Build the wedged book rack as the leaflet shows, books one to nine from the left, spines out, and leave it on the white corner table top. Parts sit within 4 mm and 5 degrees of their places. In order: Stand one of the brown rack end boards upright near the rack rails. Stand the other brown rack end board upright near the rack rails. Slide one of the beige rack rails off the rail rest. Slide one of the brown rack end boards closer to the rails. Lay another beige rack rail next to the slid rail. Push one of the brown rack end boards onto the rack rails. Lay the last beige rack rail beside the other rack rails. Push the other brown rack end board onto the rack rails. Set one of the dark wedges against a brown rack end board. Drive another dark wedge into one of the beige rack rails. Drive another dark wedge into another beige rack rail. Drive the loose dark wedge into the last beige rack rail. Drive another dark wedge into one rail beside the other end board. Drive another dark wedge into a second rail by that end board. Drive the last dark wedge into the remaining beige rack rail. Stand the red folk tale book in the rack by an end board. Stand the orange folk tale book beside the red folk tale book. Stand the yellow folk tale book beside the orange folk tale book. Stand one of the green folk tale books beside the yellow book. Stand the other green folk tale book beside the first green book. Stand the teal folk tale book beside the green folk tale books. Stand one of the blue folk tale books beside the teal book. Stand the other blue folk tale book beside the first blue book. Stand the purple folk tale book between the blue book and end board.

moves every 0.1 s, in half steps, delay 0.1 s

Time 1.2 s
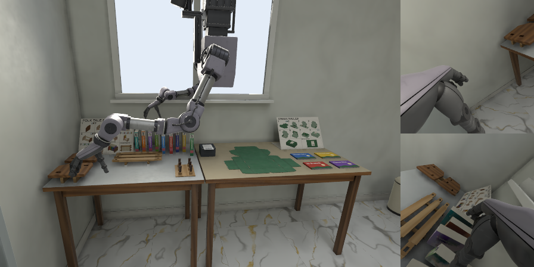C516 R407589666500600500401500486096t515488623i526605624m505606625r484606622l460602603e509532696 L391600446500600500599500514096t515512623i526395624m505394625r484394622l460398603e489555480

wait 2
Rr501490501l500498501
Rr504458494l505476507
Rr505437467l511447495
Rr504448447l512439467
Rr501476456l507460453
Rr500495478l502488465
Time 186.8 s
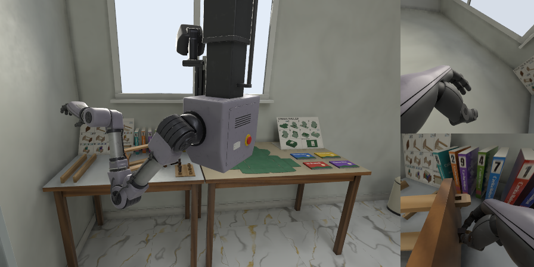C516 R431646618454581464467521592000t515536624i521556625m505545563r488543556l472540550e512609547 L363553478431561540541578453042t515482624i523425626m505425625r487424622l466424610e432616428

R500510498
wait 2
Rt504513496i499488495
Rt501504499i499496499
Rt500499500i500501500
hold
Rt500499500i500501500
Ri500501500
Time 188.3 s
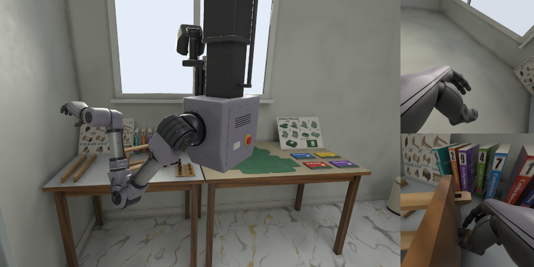C516 R431647617455582464467522592012t515527624i522565625m505543570r488542561l473539554e512608547 L363553477431561540541578453042t515482624i523425626m505425625r487424622l466424610e432616428

R501498502r500499504l500499504
R508486508
R517474515
R522470518
R523476516r500500501
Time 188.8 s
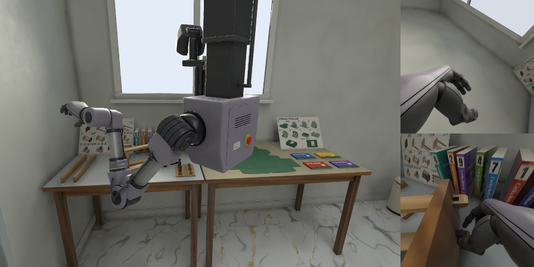C516 R433644619455582464467522592012t515527624i522565625m505543574r489540565l473538559e514608549 L363553478431561540541578453042t515482624i523425626m505425625r487424622l466424610e432616428

R514486510
hold
hold
hold
hold
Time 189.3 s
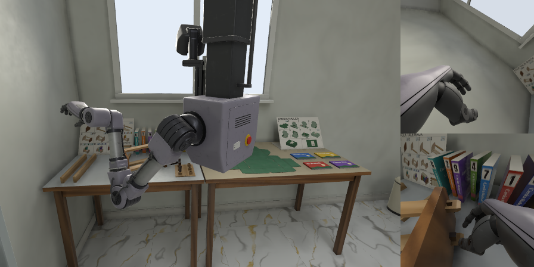C516 R436641621455582464467522592012t515527624i522565625m505543574r489540566l473538559e515608551 L363553477431561540541578453042t515482624i523425626m505425625r487424622l466424610e432616428

R511502499506500493500t500497500i500503500
R522506495512498487500
R536512489518496478500t500498500
R549514486524496469500
R556516483528496464500
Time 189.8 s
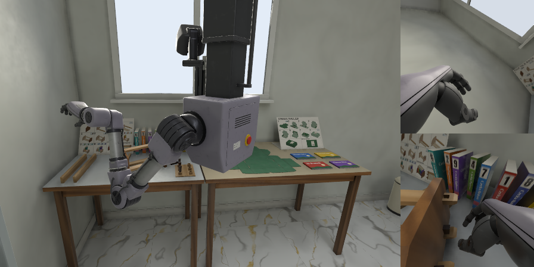C516 R444643620469592475468515594016t515525624i522568625m505543574r489540566l473538559e517613546 L363553478431561540541578453042t515482624i523425626m505425625r487424622l466424610e432616428

R558518484530496462500
R553518485530494464500
R547516487525496467500
R536514489519496474500
R524508494513498483500
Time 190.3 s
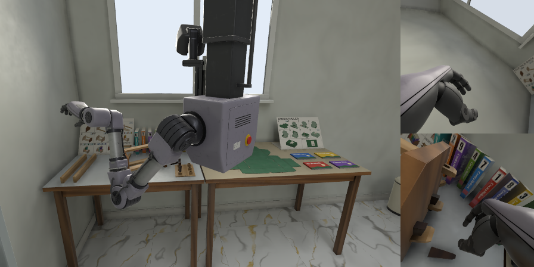C516 R459648617499600499466501594016t515525624i522568625m505543574r489540566l473538559e519620535 L363553477431561540541578453042t515482624i523425626m505425625r487424622l466424610e432616428

R513504497
R504502499502500499500
R500500500
hold
hold
hold
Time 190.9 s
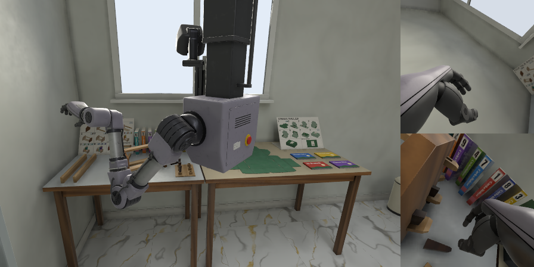C516 R461648617503600502466499594016t515525624i522568625m505543574r489540566l473538559e520621534 L363553477431561540541578453042t515482624i523425626m505425625r487424622l466424610e432616428

B498504502
B493513507
B487522512
B486524513
B491516509
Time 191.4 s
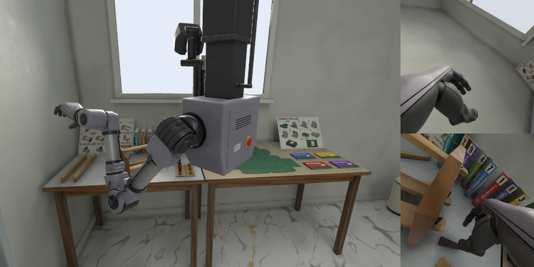C516 R454649605503600502463499593016t515525624i522568625m505543574r489540566l473538559e516621525 L361553463430561538543578454042t515482624i523425626m505425625r487424622l466424610e431616417

hold
hold
hold
hold
hold
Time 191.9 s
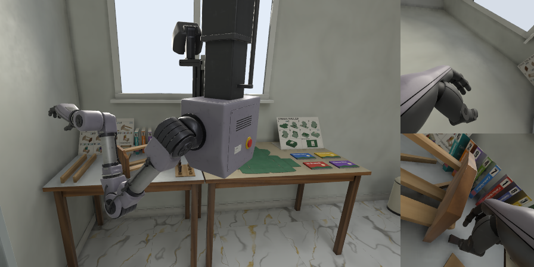C516 R453648604503600502463499593016t515525624i522568625m505543574r489540566l473538559e515621523 L361553462430561537543578454042t515482624i523425626m505425625r487424622l466424610e431616415

hold
hold
hold
R501504498
R500518500
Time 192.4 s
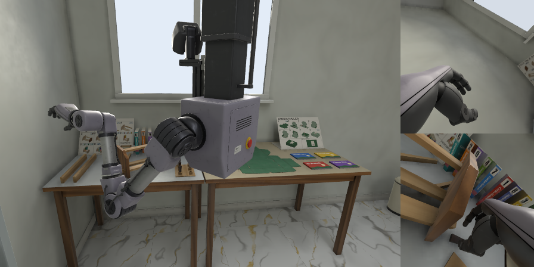C516 R453649604503600502463499593016t515525624i522568625m505543574r489540566l473538559e515621523 L360553461430561537543578454042t515482624i523425626m505425625r487424622l466424610e431616415

R500536500
R502540501
R502536501502500501500
R500530500
R501524498
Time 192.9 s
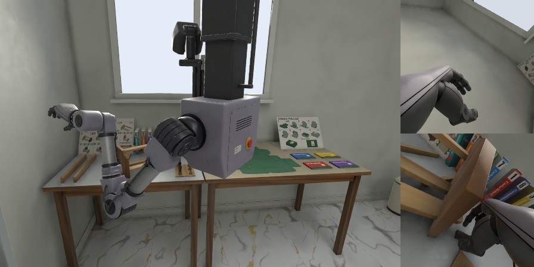C516 R453658604503600503463498593016t515525624i522568625m505543574r489540566l473538559e517622522 L361553462430561537543578454042t515482624i523425626m505425625r487424622l466424610e431616415

hold
R500502500
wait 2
R500502500t500502500i500499500
Rt500505500i500496500
R500504500
R500502500t500505500i499496500
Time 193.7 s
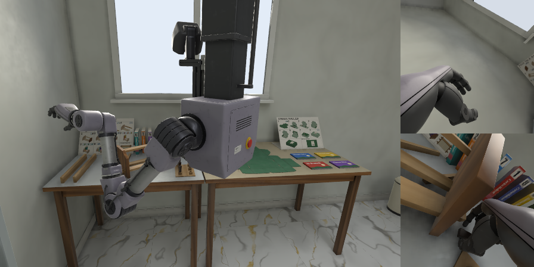C516 R453659604502600503463498593014t515526624i522566625m505543574r489540566l473538559e517622521 L360553462430561537543578454042t515482624i523425626m505425625r487424622l466424610e431616415

R502496501t501505500i500496500
R502486501t501505500i500496500
R503468503t500504500i499496500
R507452506t500505500i500496500
R511440512t500505500i500496500
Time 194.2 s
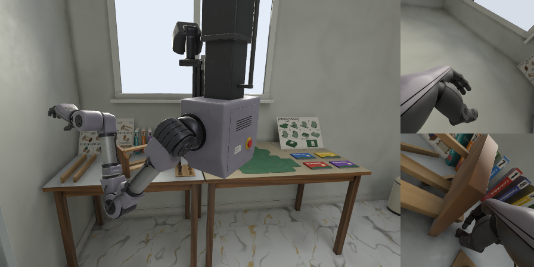C516 R454654604502600503463498593004t515533625i522560625m505543574r489540566l473538559e517622523 L360553461430561537543578454042t515482624i523425626m505425625r487424622l466424610e431616415

R514438515t500505500i500495500
R513448512t500505500i500495500
R510464507t500505500i500495500
R505482504t500505500i500495500
R502494501t500503499i500497499
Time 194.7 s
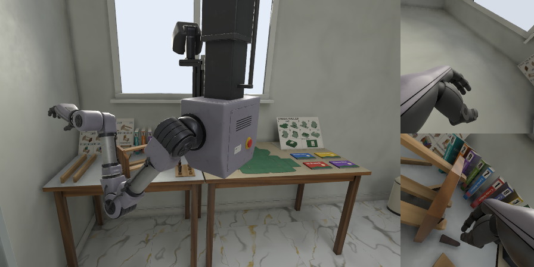C516 R457641607502600503463498593000t515540625i521554626m505543574r489540566l473538559e518620527 L360553462430561537543578454042t515482624i523425626m505425625r487424622l466424610e431616415

Rt500508497i499491497m500500499r500500498l500500499
Rt502514495i499486494m500500497r500500497l500500497
Rt501507498i500494498r500500497
Rt501504499i500496499m500500497r500500497
R500502500t501503499i500497499m500500497l500500498
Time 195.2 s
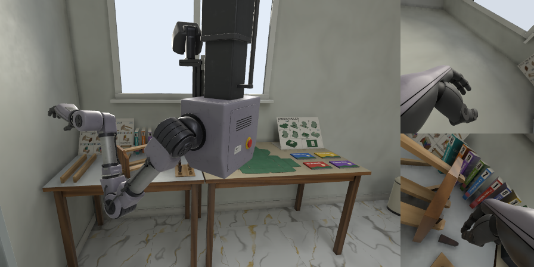C516 R457641607502600503463498593000t514542624i521551626m505543571r489540563l473538556e518620527 L360553462430561537543578454042t515482624i523425626m505425625r487424622l466424610e431616415

R496508499t501498500i500501500m500500499r500500499l500500499
R493516496t501489500i501510500m500500503r500500502l500500502
R492524493500502500500t501483500i502519501m500500505r500500504l500500504
R490530491i501515500
R490530491
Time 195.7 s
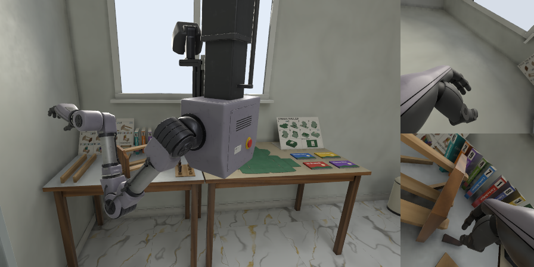C516 R456646606503600503464499593012t515528624i522567626m505543574r489540565l473538559e517621525 L360553462430561537543578454042t515482624i523425626m505425625r487424622l466424610e431616415

R490530493500502500500
R490528493
R492528493
R495526496
R498522499
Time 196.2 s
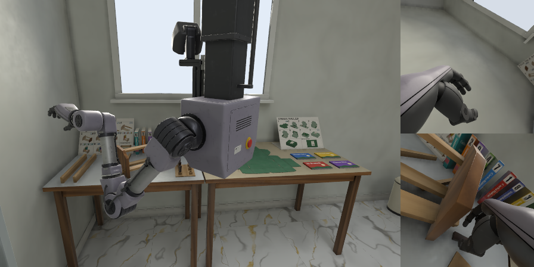C516 R453654604503600502465499594016t515525624i522568626m505543574r489540566l473538559e516622522 L360553461430561537543578454042t515482624i523425626m505425625r487424622l466424610e431616415

R500518500499500502500
R500518500
R500516500
R500514500
R500512500
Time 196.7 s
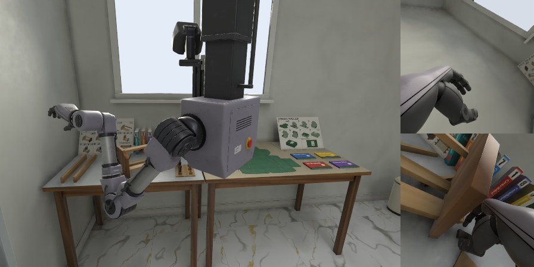C516 R453658604502600502465499594016t515525624i522568626m505543574r489540566l473538559e517622522 L360553462430561537543578454042t515482624i523425626m505425625r487424622l466424610e431616415

R500510500
R500506500
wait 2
Rt500504500i499497500
Rt500505500i499495500
hold
